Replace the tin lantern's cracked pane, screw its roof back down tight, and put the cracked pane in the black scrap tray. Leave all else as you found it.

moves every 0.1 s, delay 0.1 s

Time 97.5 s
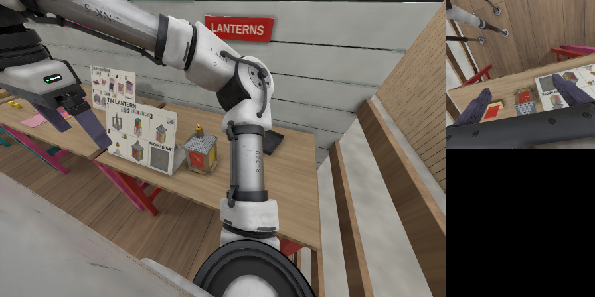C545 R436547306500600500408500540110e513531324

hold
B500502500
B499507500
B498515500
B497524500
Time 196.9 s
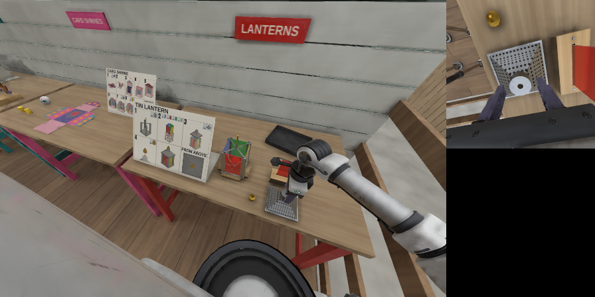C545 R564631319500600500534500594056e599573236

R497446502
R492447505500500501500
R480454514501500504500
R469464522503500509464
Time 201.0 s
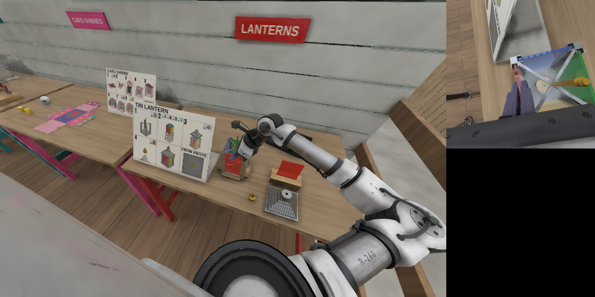C545 R512619355453587516533500594003e595582276

R500467500
R500458500
R500452500
R500448500
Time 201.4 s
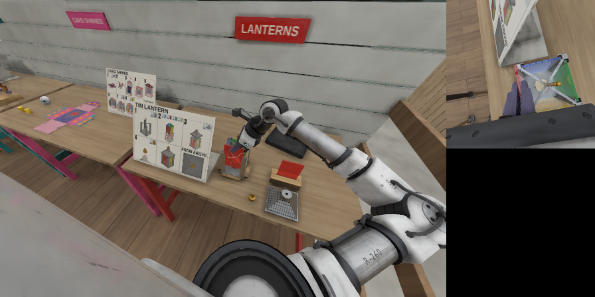C545 R512605355453587516533500594003e594575277

R500448499
R504449498
R511454496
R528469492
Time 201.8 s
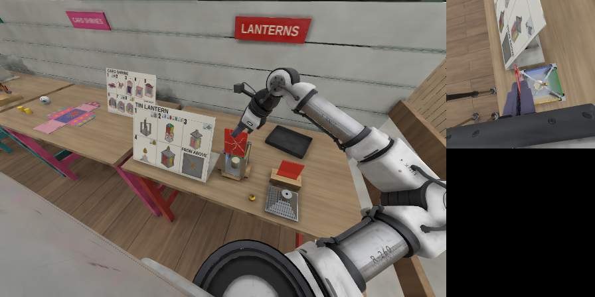C545 R513585355453587517533500594003e593565278

R543485490500501501500
R551497498499507504500
R550502509497514507500
R546506524495521510500
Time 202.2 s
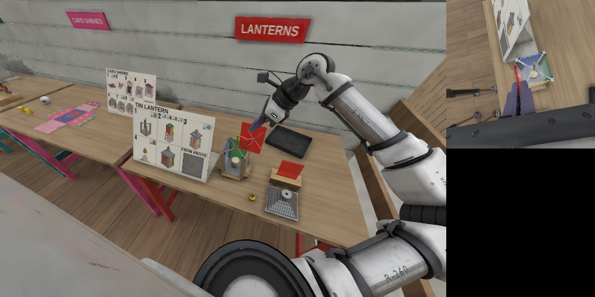C545 R530579353451585519539502592003e596565270

R543507534495525512500
R541507540495527512500
R541507541495528512500
R541507541495528513500
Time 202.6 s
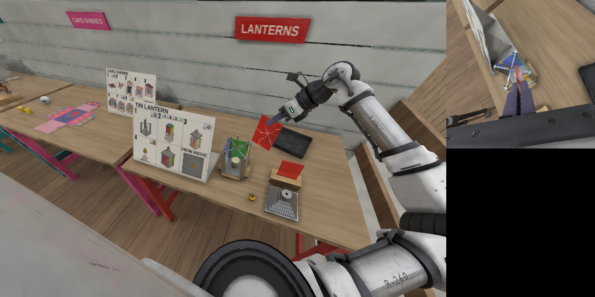C545 R545581364446579528562515577003e597569267

R542507541495528513500
R542507541494528513500
R542507541494528513500
R542507541495529513500
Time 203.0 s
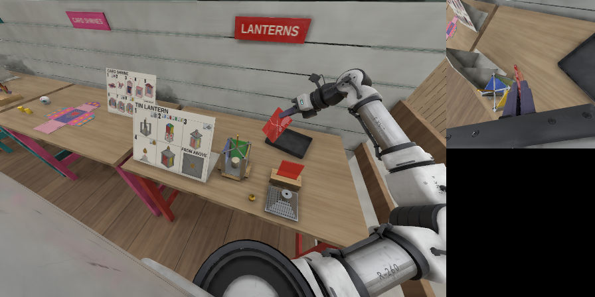C545 R564584382447572545583536542003e596572270

R542507541495529512500
R542507541495528512500
R542507541495528513500
R543508540495528513500
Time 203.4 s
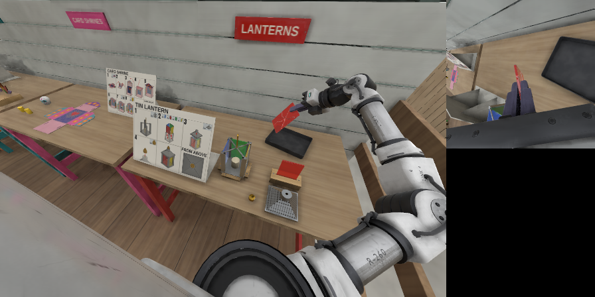C545 R581587398454567559585553506003e594572277

R542511538495528513500
R536519533496524511500
R528530527496519508500
R517542517498512504500
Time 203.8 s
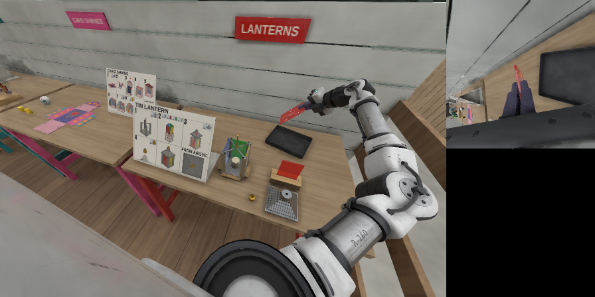C545 R597594412466564568571565474003e590572287

R507548508
R501542502
R499530500
R499515500
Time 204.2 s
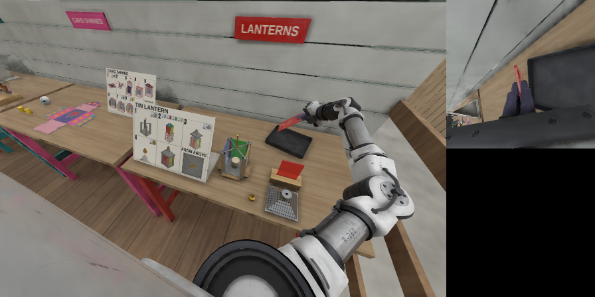C545 R600611415469564570567567468003e589580289

hold
hold
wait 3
R500500500500500501500
hold
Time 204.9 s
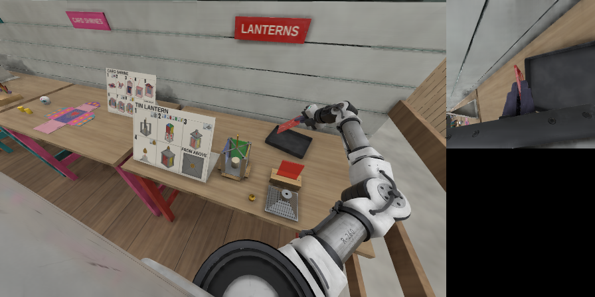C545 R600613415469565570568566468003e589582289

hold
R499499501
hold
hold
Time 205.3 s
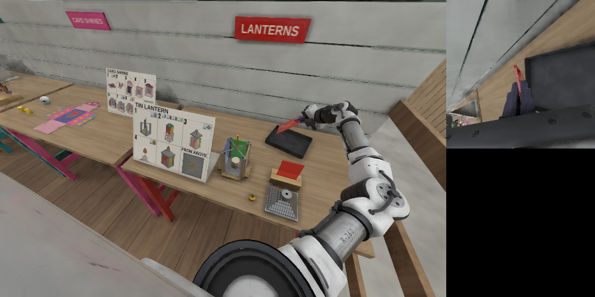C545 R600613416469564570567567468003e589582290

R500510498
R500520498
R500529497
R499529498
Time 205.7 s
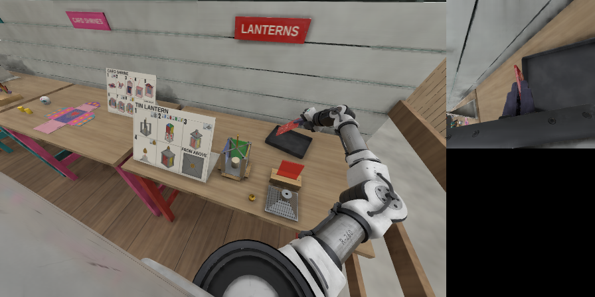C545 R600618415469564570567567468003e589584289

R499526498
R500519499500500500540
R501511499500500500540
R500504500500500500540
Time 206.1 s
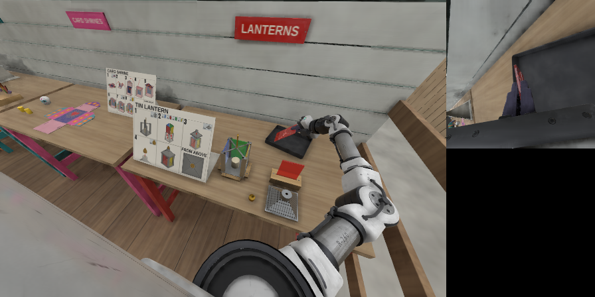C545 R600628414469564570567567468003e588590288

R500500500500500500540
R500499500500500500540
R500499500500500500540
R500500500500500500540
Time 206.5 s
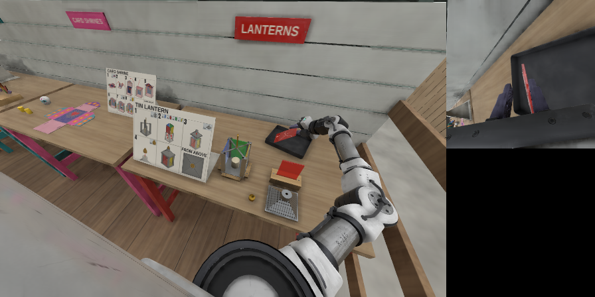C545 R600628415469564570567567468036e588590288

R500500500500500500540
R500500500500500500540
hold
hold
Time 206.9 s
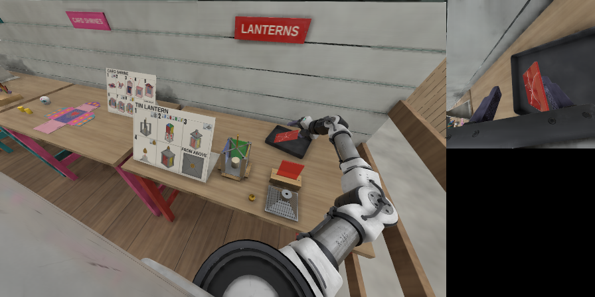C545 R600628415469564570567567468081e588590288

hold
R500501499
R502506499
R505512498
R507518497
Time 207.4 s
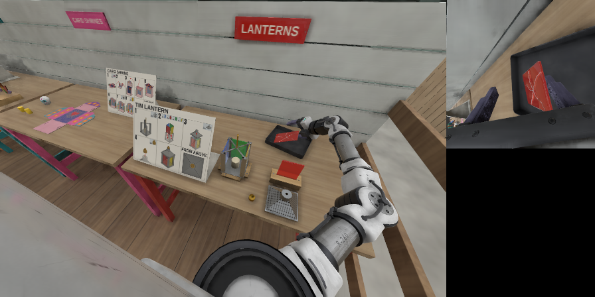C545 R600629414469564570567567468085e588591288

R508519496
R509516495
R511511495
R512506495
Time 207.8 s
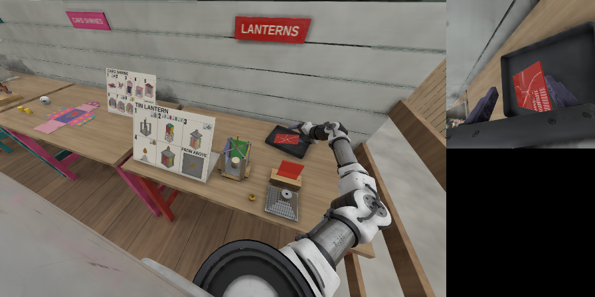C545 R603636413469564570567567468085e588594288

R511502495
R507500496
hold
hold
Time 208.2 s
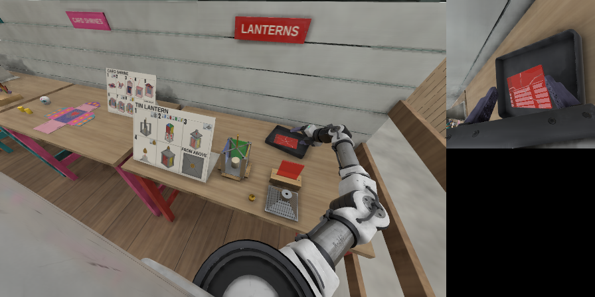C545 R607637411469564570567567468085e588595288

hold
R501489499
R502476496
R502460493
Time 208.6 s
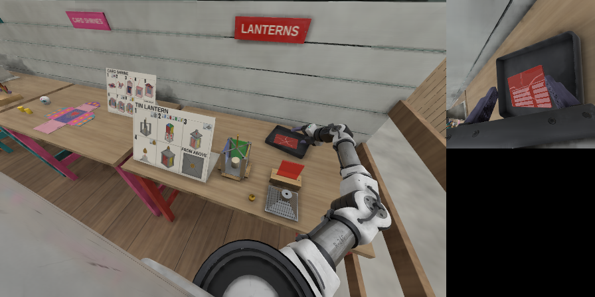C546 R607635411469564570567567468085e588594288

R501452489500499499500
R496452483502492496500
R490458476503484493460
R483467470505475489460
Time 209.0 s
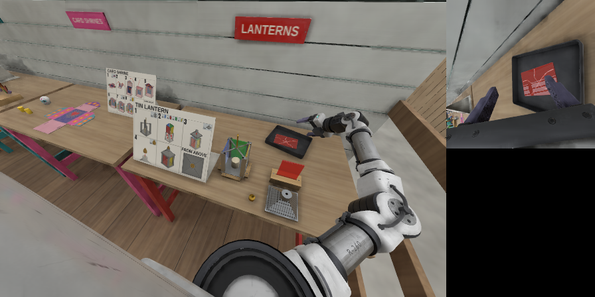C545 R607617405467565569572565474085e592586283

R478473466506470486460
R476479462506467485500
R475480461506467485460
R475483460506466485467
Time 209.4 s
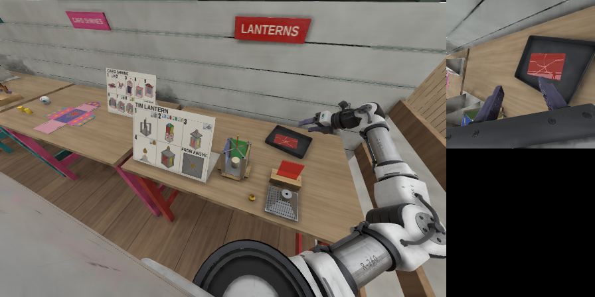C545 R598606391454567558586550510056e595583275

R475486460506466484500
R474491458506466484500
R473496456506467485500
R473501454506467485500
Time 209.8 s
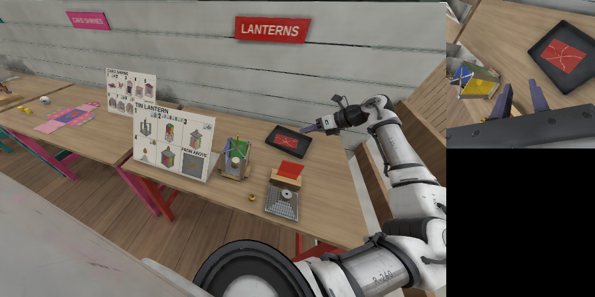C545 R588601375447574541580528553030e597580268

R474505453506467485500
R475508454506467485500
R476509456505469486500
R481507465504475489500
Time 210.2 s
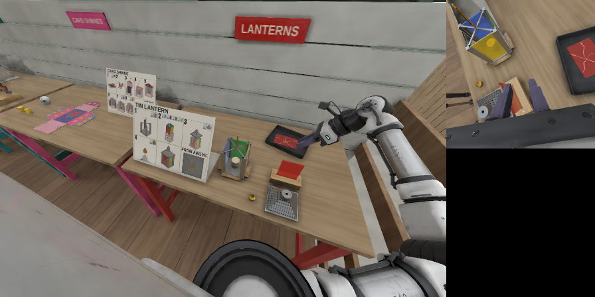C545 R578603357449583525553507584030e599581258

R486505476503482492500
R493503488502490496500
R497502495
hold
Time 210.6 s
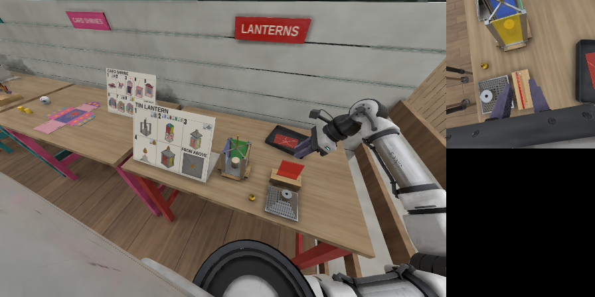C545 R573605348453587518535499594030e599582252

hold
hold
R499508499500500500486
R499517498
R498524496
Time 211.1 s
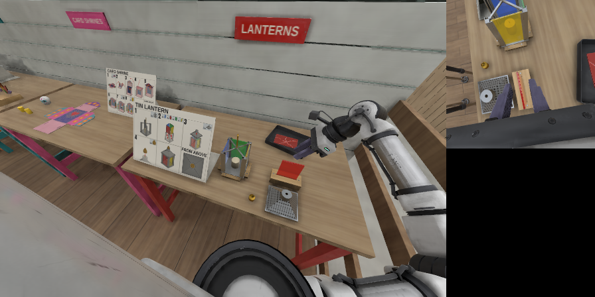C545 R573607348453587518534499594030e599582252

R498525496
R498523497
R500520499
R500517500
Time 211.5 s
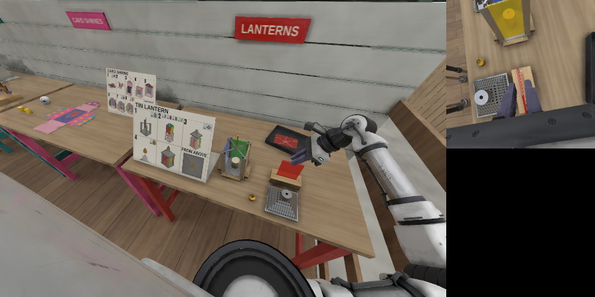C545 R572616346453587518534499594016e599588249

R500515500
R500509500
R500504500
hold
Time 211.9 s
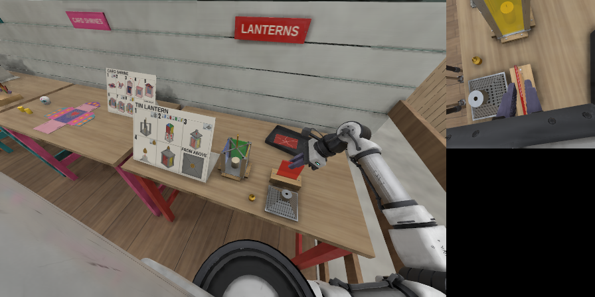C545 R572621346453586518534499594016e599591249

R500500500499500500484
hold
hold
hold
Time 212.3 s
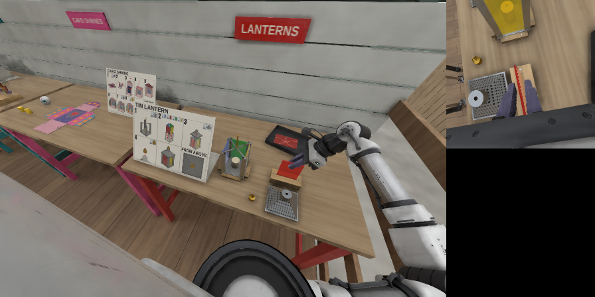C545 R572621346453587517534500594016e599591249

hold
hold
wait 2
R500489500
R500478500
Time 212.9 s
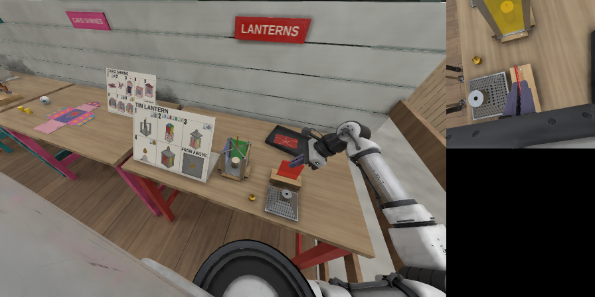C545 R572621346453587517534500594004e599591249

R500466500
R500460500
R500451500
R498445501
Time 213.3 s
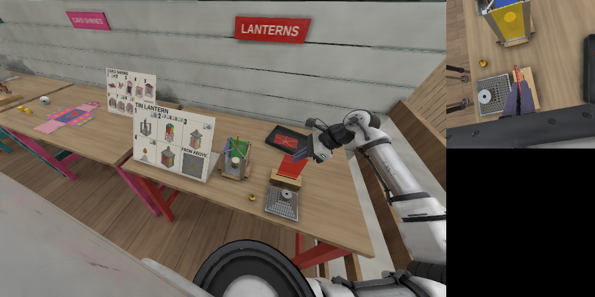C545 R572610346453587517534500594003e599584250

R491444501
R482448503
R467462505
R453476507
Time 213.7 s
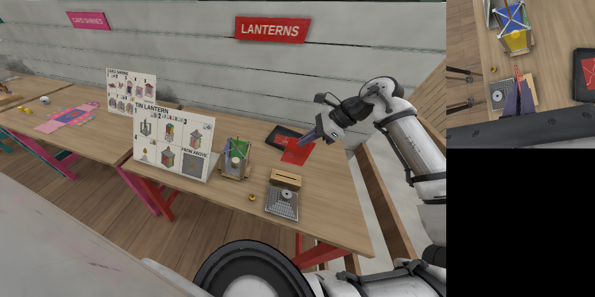C545 R569588347453587517535500594003e599572254

R445489508501499501500
R443496508
R443500508
R443500508
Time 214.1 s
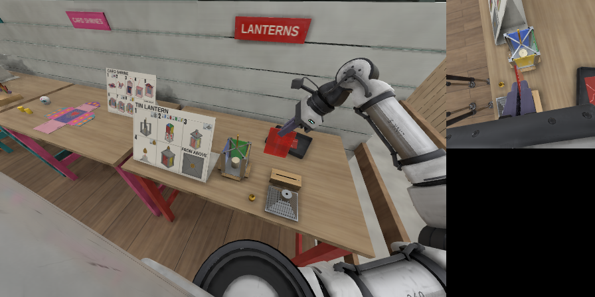C545 R549582350453587517534500594003e598568261

R442499509500499500500e492485526
R443499508
R446500508
R452502507
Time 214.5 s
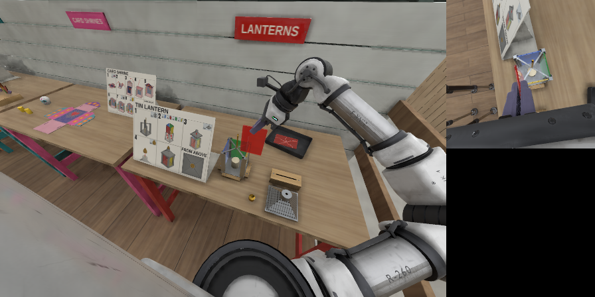C545 R526582353453587517533500594003e595563271

R468509505
R485515502
R497512500
hold
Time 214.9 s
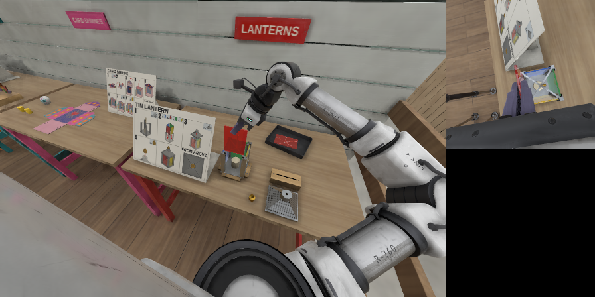C545 R512585356453587517533500594003e593561278

hold
hold
R501503500
R502507500
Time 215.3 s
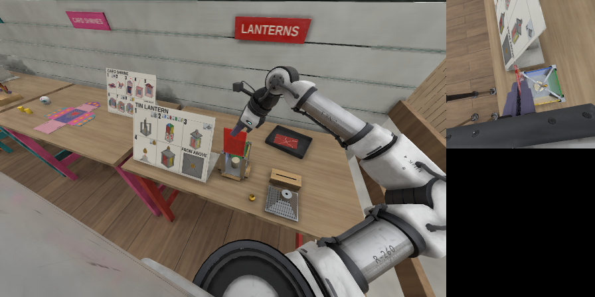C545 R512586355453587517533500594003e593562278

R501510500
R501510500
R500506499
hold
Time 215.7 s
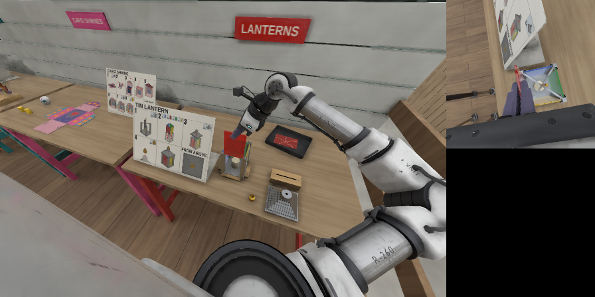C545 R512590355453587517533500594003e593564278

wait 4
R501500500
hold
hold
hold
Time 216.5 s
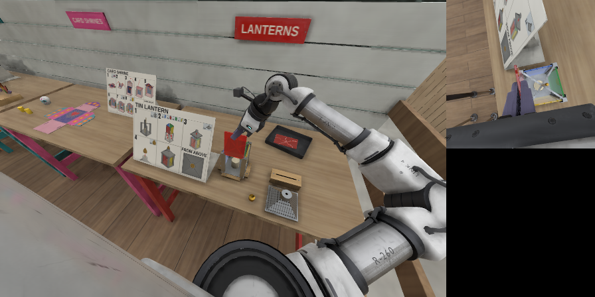C545 R512590355453587517533500594003e593564277

R500509500
R500520500
R500529500
R500531500
R500532500
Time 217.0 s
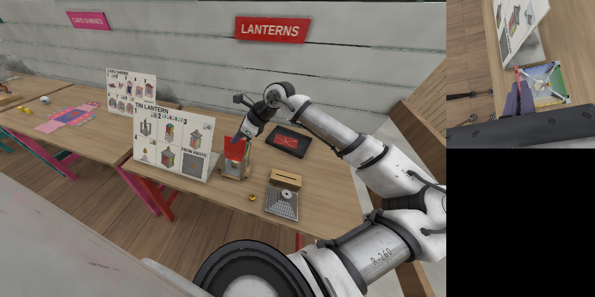C545 R512597355453587517533500594003e594568277

R500533500
R500533500
R499532500
R500526500
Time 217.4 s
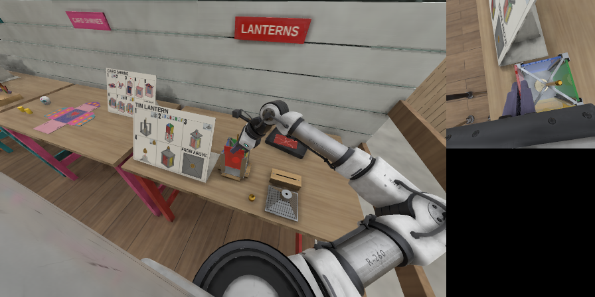C545 R512610355453586517533500594003e595574276

R500520500
R501515500
R500512500
R500507500
